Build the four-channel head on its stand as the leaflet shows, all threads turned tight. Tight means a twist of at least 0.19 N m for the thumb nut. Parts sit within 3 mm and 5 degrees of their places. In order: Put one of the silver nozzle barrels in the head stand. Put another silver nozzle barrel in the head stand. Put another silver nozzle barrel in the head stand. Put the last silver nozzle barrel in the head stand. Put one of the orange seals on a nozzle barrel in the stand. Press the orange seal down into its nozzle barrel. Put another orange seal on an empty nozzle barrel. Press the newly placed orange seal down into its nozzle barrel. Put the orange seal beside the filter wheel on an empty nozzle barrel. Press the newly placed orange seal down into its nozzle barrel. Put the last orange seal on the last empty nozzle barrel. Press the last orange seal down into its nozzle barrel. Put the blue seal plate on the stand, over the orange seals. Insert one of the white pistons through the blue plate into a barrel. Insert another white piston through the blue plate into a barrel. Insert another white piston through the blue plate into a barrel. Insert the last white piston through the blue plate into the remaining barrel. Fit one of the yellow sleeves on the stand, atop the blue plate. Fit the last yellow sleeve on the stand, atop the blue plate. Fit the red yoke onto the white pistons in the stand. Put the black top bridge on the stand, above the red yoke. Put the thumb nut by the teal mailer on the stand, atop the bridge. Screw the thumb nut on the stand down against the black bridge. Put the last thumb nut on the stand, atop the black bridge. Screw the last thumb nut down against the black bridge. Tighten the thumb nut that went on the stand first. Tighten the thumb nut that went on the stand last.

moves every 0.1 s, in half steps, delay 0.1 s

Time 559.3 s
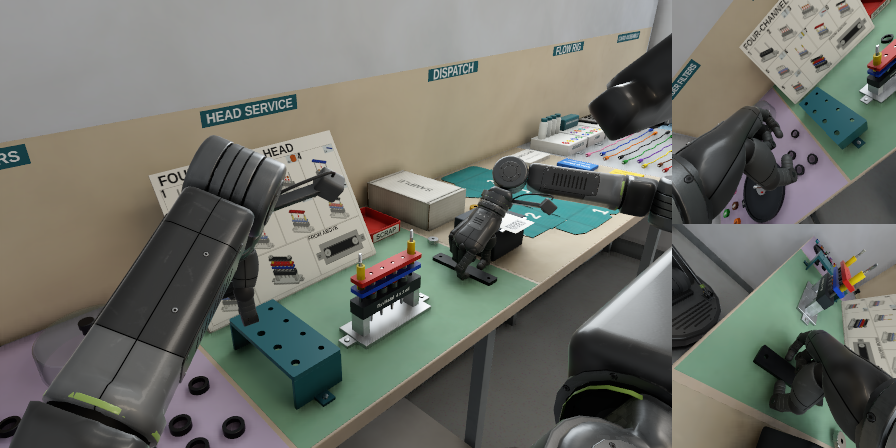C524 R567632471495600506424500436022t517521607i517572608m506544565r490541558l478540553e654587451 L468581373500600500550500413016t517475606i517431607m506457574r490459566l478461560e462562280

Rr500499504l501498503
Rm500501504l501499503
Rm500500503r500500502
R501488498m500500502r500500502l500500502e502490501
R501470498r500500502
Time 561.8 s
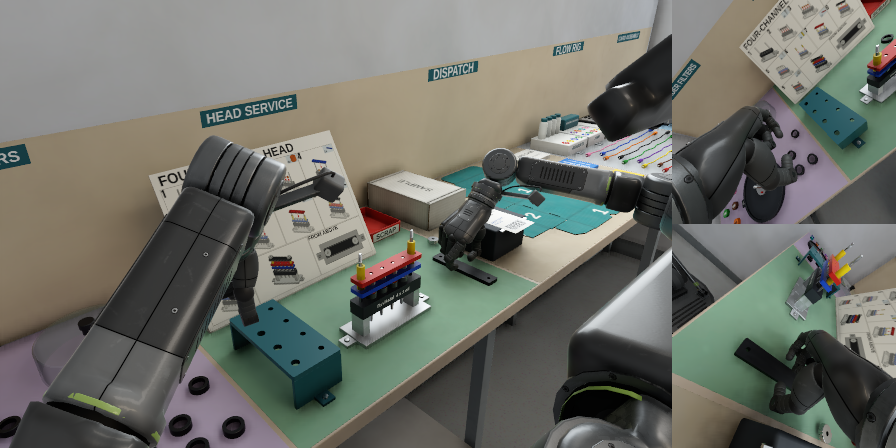C524 R563630476495600506422500437023t517520607i517573608m506543574r490540566l479539559e649587453 L468581373500600500550500413016t517475606i517431607m506457574r490459566l478461560e462562280

hold
hold
Ri500501500
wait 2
Rt500503500i500498501
Rt500505500i500496501
Ri500495501
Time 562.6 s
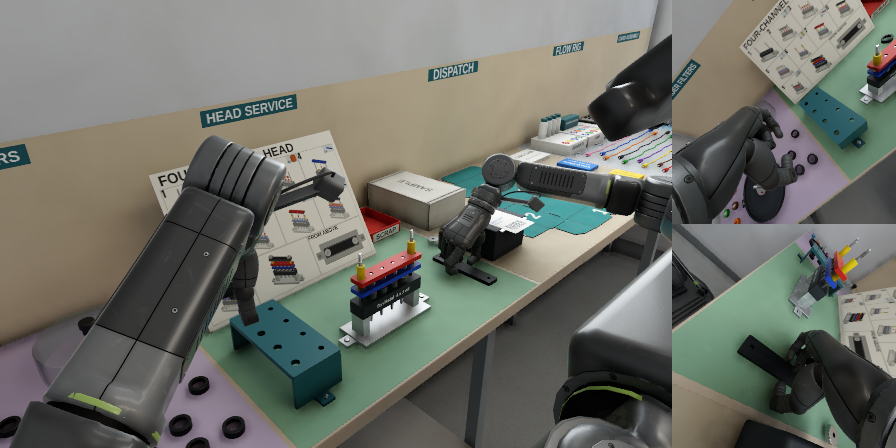C524 R563632476495600506422500437021t517521607i517572608m506543574r490540566l479539559e649588453 L468581373500600500550500413016t517475606i517431607m506457574r490459566l478461560e462562280

Rt500504500i500495500
Ri501495500
Ri501495500
Rt500499499i500498499
Rt501503498i501495497m500500498r500500498l500500498
Rt501507497i501492496m500500497r500500497l501500497
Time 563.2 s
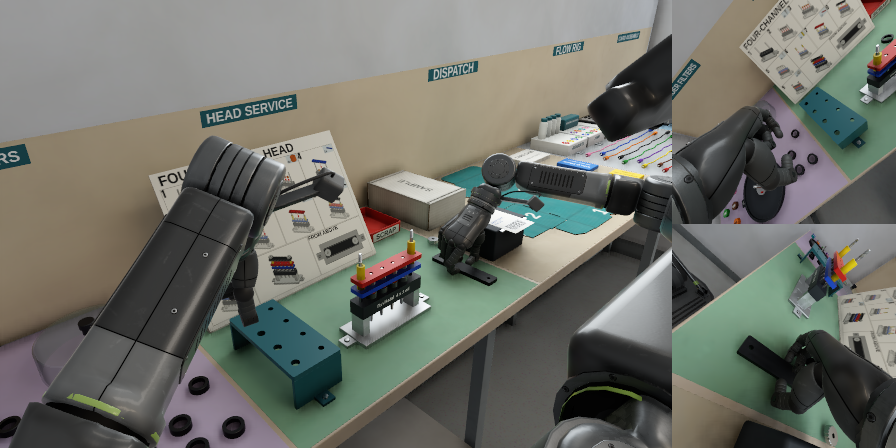C524 R563632476495600506422500437016t517524606i517567608m506543574r490540566l479539559e649588453 L468581373500600500550500413016t517475606i517431607m506457574r490459566l478461560e462562280

Rt501508498m500500497
Rt501509497i502490497m500500497r500500497l501501498
Rm500500497r500500497l501500498
Rm500500497l500500498
R501498498t500509497m500500497r500500497l500500498
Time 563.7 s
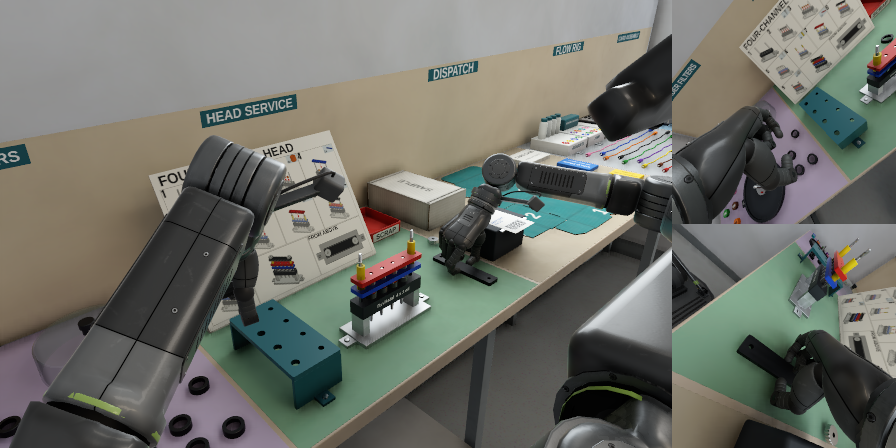C524 R563632476495600507422500437014t518526606i518566608m506543569r490540561l479540555e649588453 L468581373500600500550500413016t517475606i517431607m506457574r490459566l478461560e462562280

hold
Rm500500497r500501497l500501498
R501488498
R501468498m500500497l500501498
R498438496502506501500m500501498r499501499e503474502
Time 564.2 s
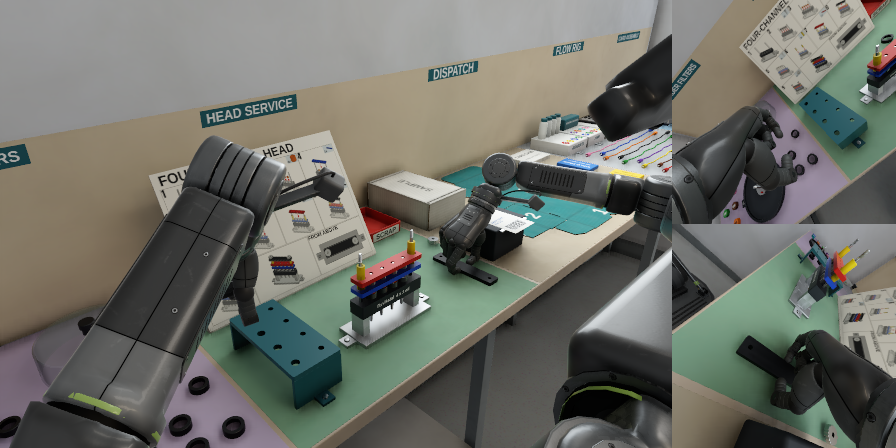C524 R563631476495600506422500437014t517526607i518566608m506543565r490541558l479541552e649587453 L468581373500600500550500413016t517475606i517431607m506457574r490459566l478461560e462562280

R495410494500516500500e510464500
R487394484500528500500e510460500
R477388474500538500500m500501499r500501499l500501499
R465394463500546500500
R452402454499554502500
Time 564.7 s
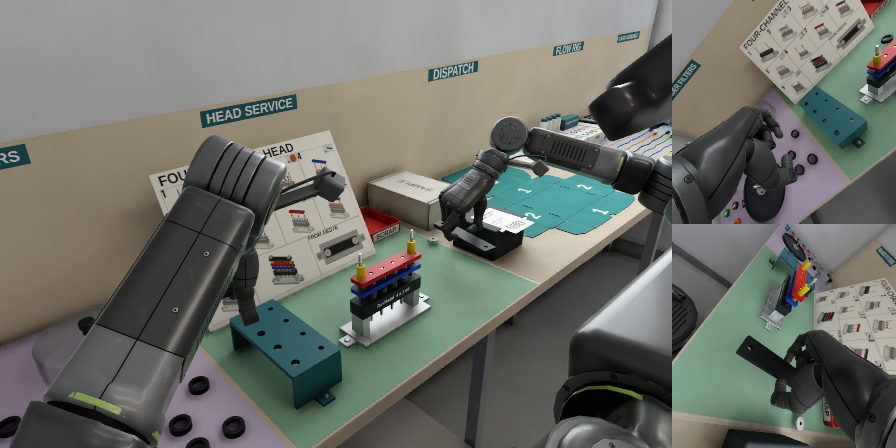C524 R560609472496600508411500454015t517526607i518566608m506545563r490542556l478542551e650579453 L468581373500600500550500413016t517475606i517431607m506457574r490459566l478461560e462562280

R440412443499560502500
R432424433500566500500
R427436430500570500500e444446510
R425448426499572502500
R423458425499574502500
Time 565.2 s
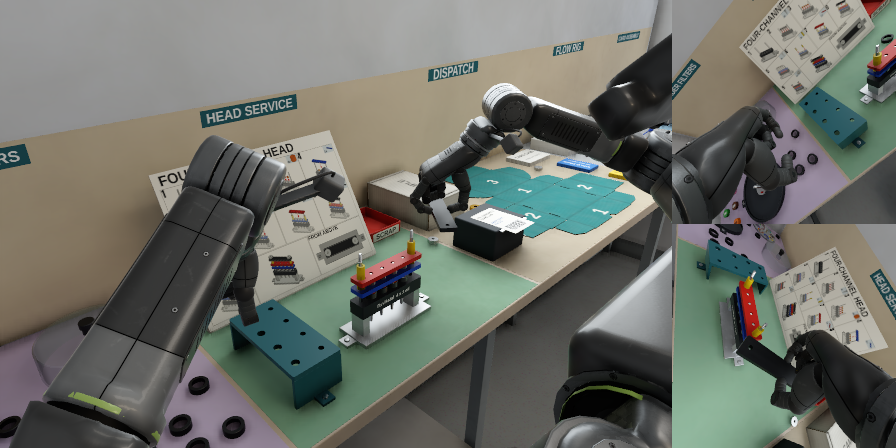C524 R544590458501600509400500507015t517526607i518566608m506545562r490542556l478542551e643569455 L468581373500600500550500413016t517475606i517431607m506457574r490459566l478461560e462562280

R422470423499576502500
R419478424499576502500
R422490426499574502500e365440476
R434502437500564500500
R454514453500546500500
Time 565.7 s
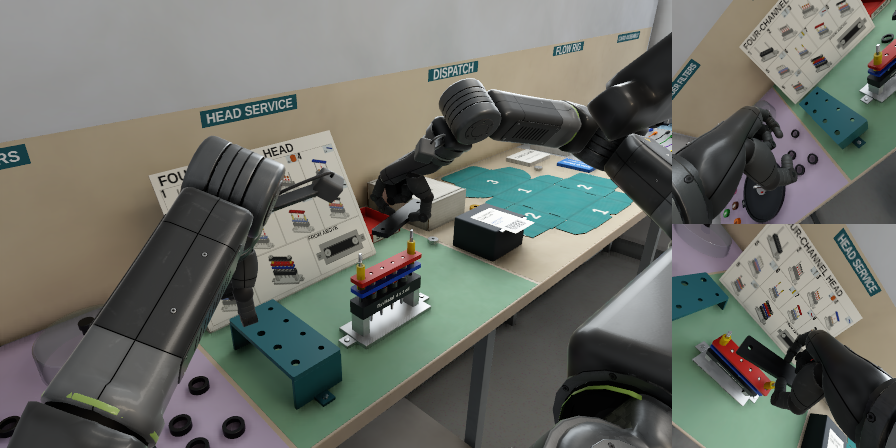C524 R524585439506600507423500564015t517526607i518566608m506545562r490542556l478542551e615555454 L468581373500600500550500413016t517475606i517431607m506457574r490459566l478461560e462562280

R477520474500528500500
R492516490
R501512498499504502500
R503510500
R503506500
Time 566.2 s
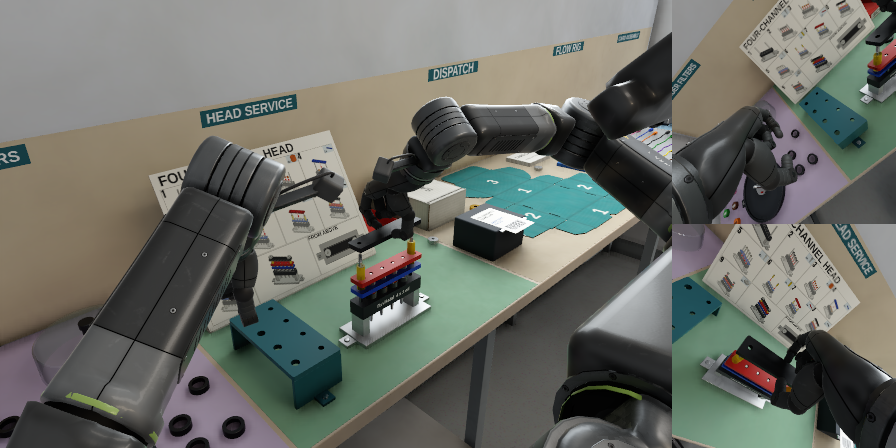C524 R519589435506600506436500577015t517526607i518566608m506545562r490542556l478542551e602552450 L468581373500600500550500413016t517475606i517431607m506457574r490459566l478461560e462562280

R503502500
hold
hold
R503498500
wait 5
R504498501
hold
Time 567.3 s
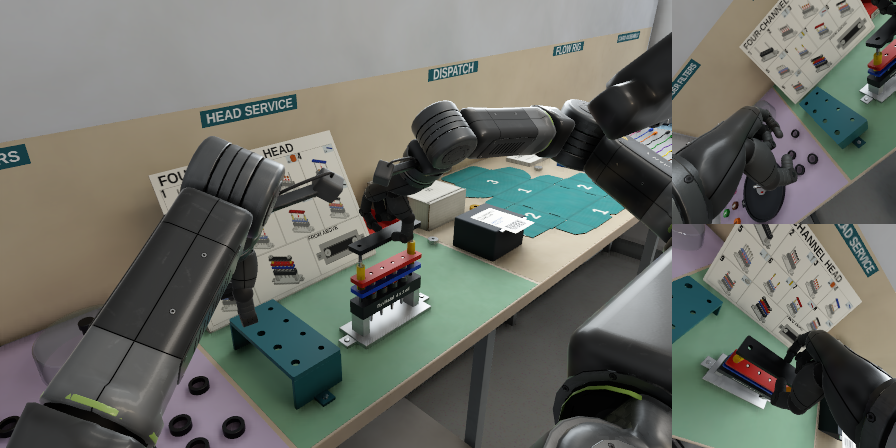C524 R519590435506600505436500577015t517526607i518566608m506545562r490542556l478542551e602553451 L468581373500600500550500413016t517475606i517431607m506457574r490459566l478461560e462562280

R504498501
hold
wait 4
R506500499500502503500
R506504499
R506506499500502503500
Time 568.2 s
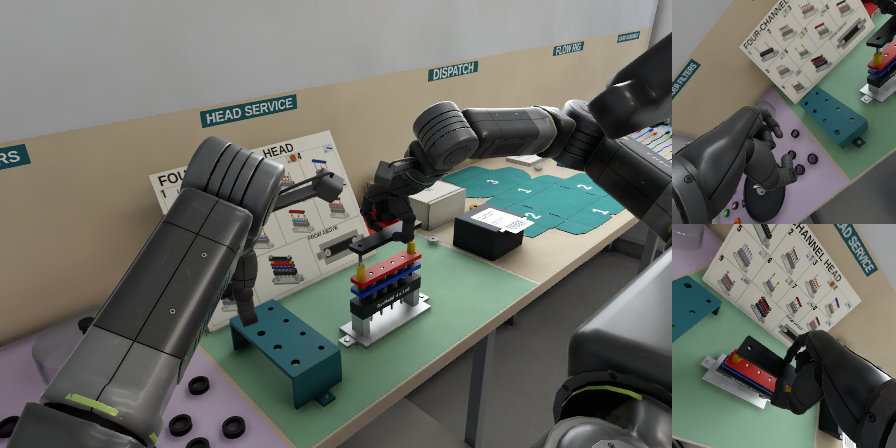C524 R520590435506600506436499577015t517526607i518566608m506545562r490542556l478542551e602553451 L468581373500600500550500413016t517475606i517431607m506457574r490459566l478461560e462562280

R504504501
R504504501
R503504500
R503504500
R503504500
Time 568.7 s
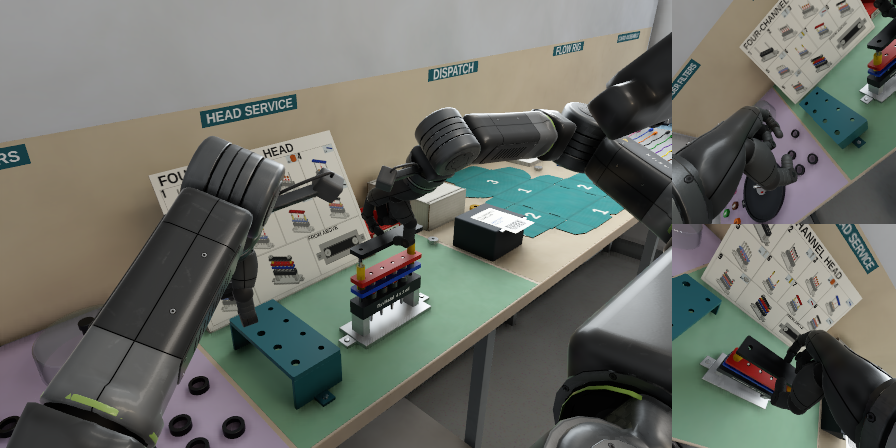C524 R520592435505600506437499577015t517526607i518566608m506545562r490542556l478542551e603554451 L468581373500600500550500413016t517475606i517431607m506457574r490459566l478461560e462562280

R503504500
hold
hold
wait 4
R503506500
R503514500
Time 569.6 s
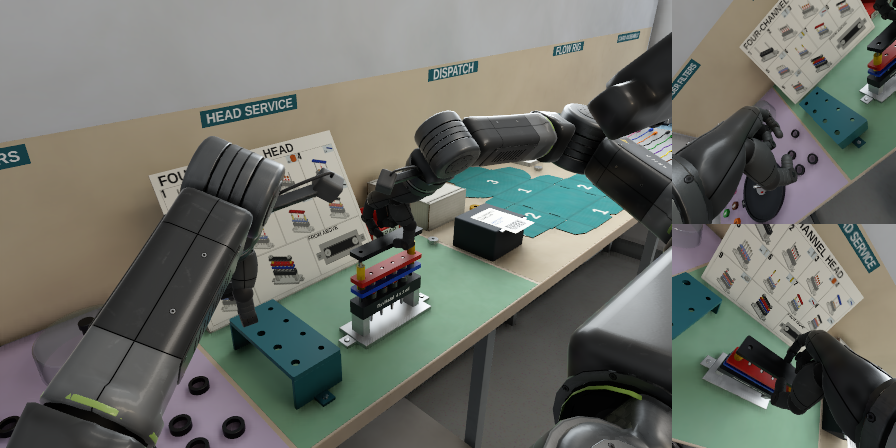C524 R520593435505600506437499577015t517526607i518566608m506545562r490542556l478542551e603555451 L468581373500600500550500413016t517475606i517431607m506457574r490459566l478461560e462562280

R503520500
R504520501
R504512501
hold
hold
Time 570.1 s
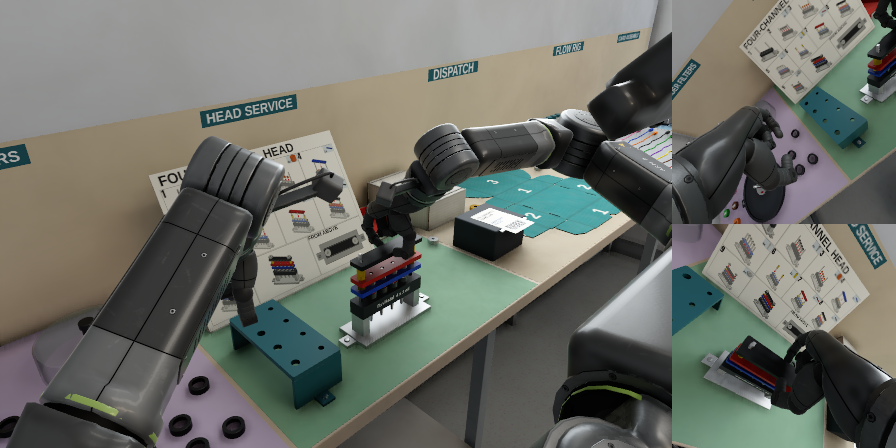C524 R520597435505600506437499577015t517526607i518566608m506545562r490542556l478542551e603557452 L468581373500600500550500413016t517475606i517431607m506457574r490459566l478461560e462562280

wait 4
R503498500t500505498i500495498
Rt500499500i500499500
Ri500501500
Rt500498500i500502500
Rt500498500i500502500
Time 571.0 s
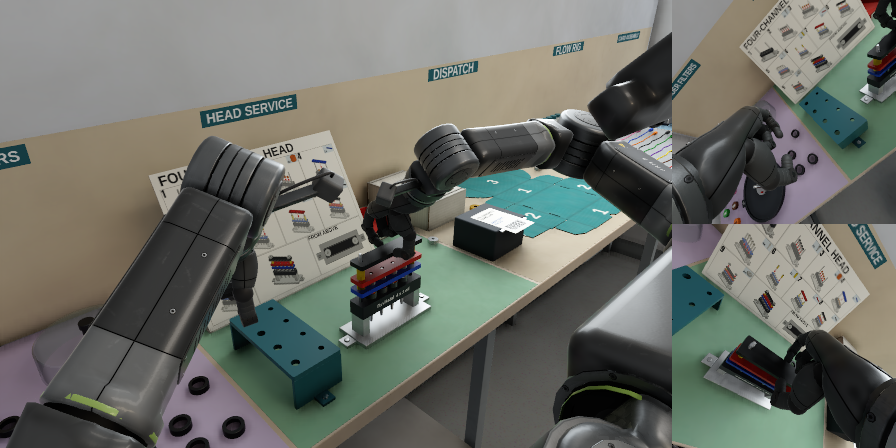C524 R520597435505600506437499577016t517525607i518568609m506545562r490542556l478542551e603557452 L468581373500600500550500413016t517475606i517431607m506457574r490459566l478461560e462562280

Rt500497500i500503499
Rt499494500i499506499m500499504r500500503l500498503
Rt499496500m500498507r500499504
Rm500499508r500497505l501498506
Rm500500507r500499506l500500504
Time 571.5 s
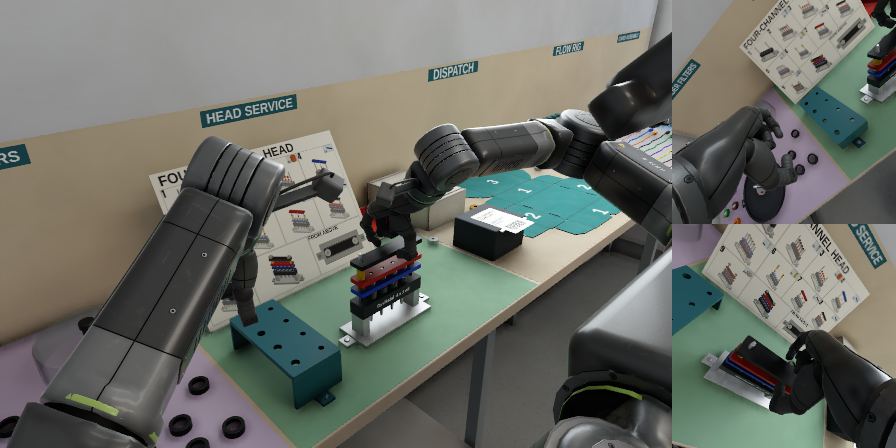C524 R520597435505600506437499577025t517519607i517574608m506543568r490541559l478540553e603557452 L468581373500600500550500413016t517475606i517431607m506457574r490459566l478461560e462562280

Rm500500505l501500502
Rr500501503l500500502
R504486501r500500502
R507468505l500500502
R518452523499498502500e526478501
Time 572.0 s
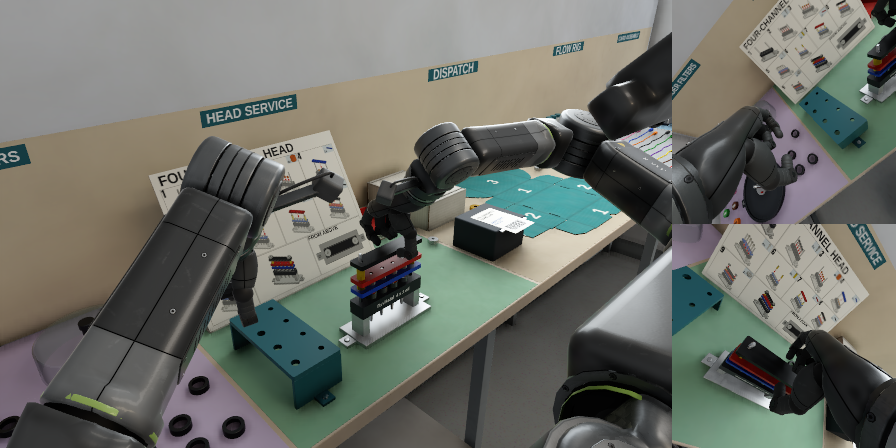C524 R520596435505600506437499577025t516519607i517575608m506543574r490540565l478540558e603557452 L468581373500600500550500413016t517475606i517431607m506457574r490459566l478461560e462562280

R539448552497492500500r500500501e559484510
R558456577497488500500l501499501e586498516
R570472593499486502500
R573490598499486502500
R572498599499488502500
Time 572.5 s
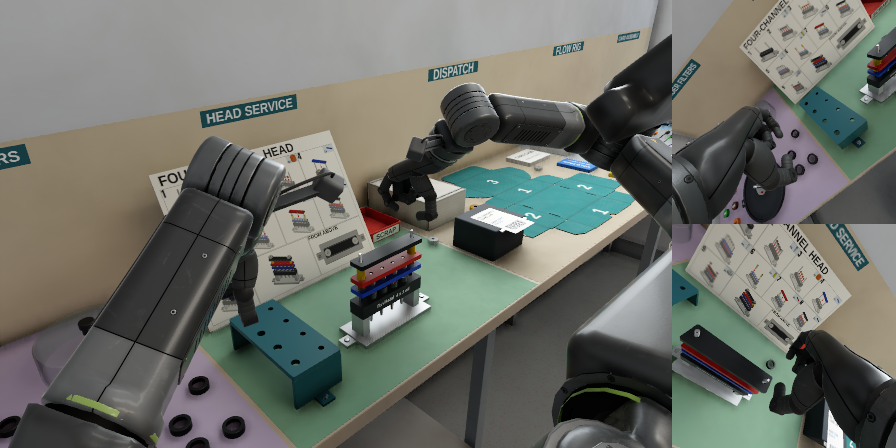C524 R531587451504600505431499572025t516519607i517575608m506543574r490540566l479539559e618555454 L468581373500600500550500413016t517475606i517431607m506457574r490459566l478461560e462562281

R571502598499488502500
R571506598499486502500e586526496
R571510598497486500500
R572512599497486500500
R571514598499486502500
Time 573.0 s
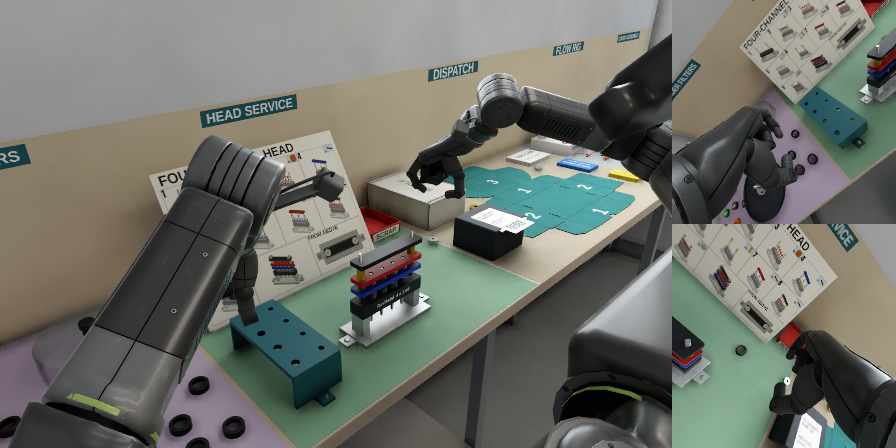C524 R549588475502600503423500564025t516519607i517575608m506543574r490540566l479539559e640563455 L468581373500600500550500413016t517475606i517431607m506457574r490459566l478461560e462562280

R571514598499486502500
R571516598499486502500
R569516597499486502500e527512492
R571518598499488502500
R570520595500488500500
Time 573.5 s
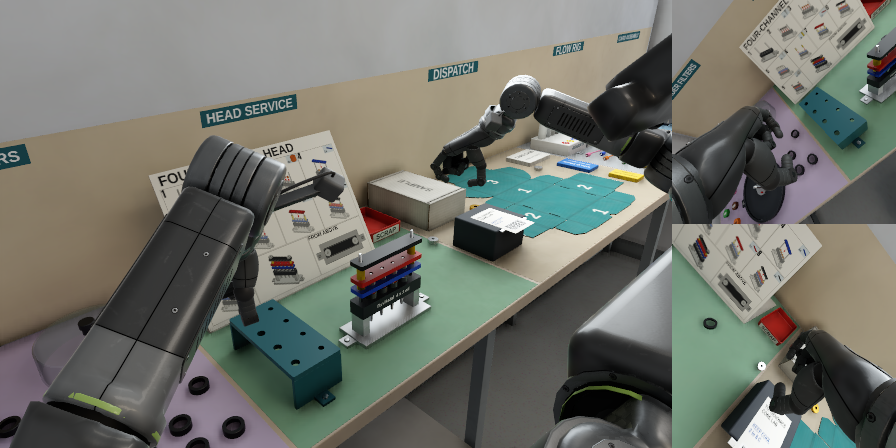C524 R566593500501600501416500554025t516519607i517575608m506543574r490540566l479539559e651569453 L468581373500600500550500413016t517475606i517431607m506457574r490459566l478461560e462562280

R568520594500486500500
R567520593500486500500
R557518579499488502500
R542514559500492500500
R526506536502494501500
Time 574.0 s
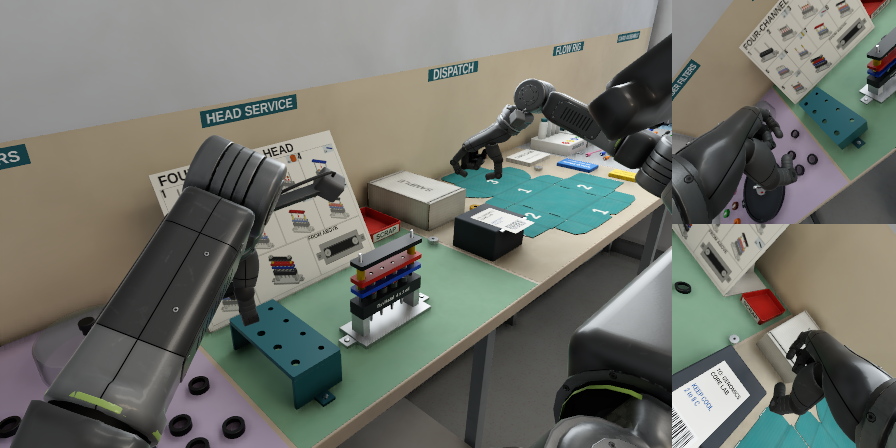C524 R581598523500600499411500545025t516519607i517575608m506543574r490540566l479539559e648571454 L468581373500600500550500413016t517475606i517431607m506457574r490459566l478461560e462562280

R512500514
hold
hold
hold
hold
hold
